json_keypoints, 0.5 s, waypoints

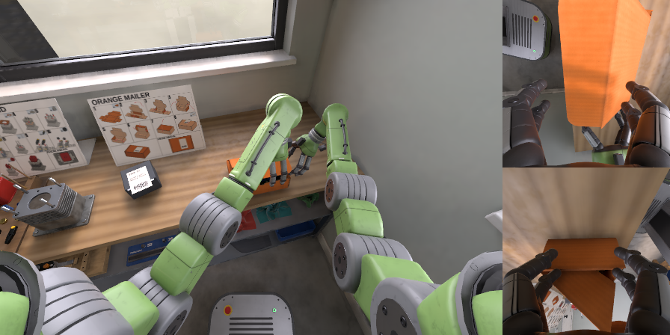R 625 -166 929, -12 49 -86, -97 -23 0, 84, tips 18 -50 147, 18 50 147, -18 50 147, -18 -50 147. L 536 -74 1025, 11 3 -99, 97 23 11, 118, tips 19 67 147, 18 -67 146, -18 -67 146, -18 67 147. Base. Head 0 52. Camera 106 -2 1566, 62 0 -79, 0 -100 0
{"right": {"points": [639.0, -225.7, 1032.8, 675.5, -154.3, 929.5, 574.4, -178.5, 929.4], "thumb": [18.0, -50.0, 146.6], "index": [18.4, 49.9, 146.9], "middle": [-18.4, 50.3, 146.7], "ring": [-18.4, -50.2, 146.9]}, "left": {"points": [522.6, -77.7, 1144.5, 602.7, -58.4, 1033.2, 469.3, -90.2, 1017.4], "thumb": [18.6, 67.2, 146.8], "index": [18.4, -66.9, 146.0], "middle": [-18.4, -66.9, 146.4], "ring": [-18.4, 66.8, 146.9]}, "base": [0.0, 0.0, 0.000], "head": [-0.002, 0.906]}

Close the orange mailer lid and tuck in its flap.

{"right": {"points": [638.0, -223.0, 1024.5, 674.0, -151.7, 920.9, 573.1, -177.2, 920.6], "thumb": [18.0, -50.1, 146.6], "index": [18.4, 50.3, 146.9], "middle": [-18.4, 43.5, 147.7], "ring": [-18.4, -49.2, 146.9]}, "left": {"points": [538.5, -74.3, 1111.2, 618.8, -54.8, 1000.0, 485.1, -86.8, 984.0], "thumb": [18.5, 66.6, 146.0], "index": [18.4, -67.5, 145.9], "middle": [-18.4, -67.2, 146.3], "ring": [-18.4, 67.1, 146.0]}, "base": [0.0, -0.2, 0.000], "head": [-0.013, 0.905]}
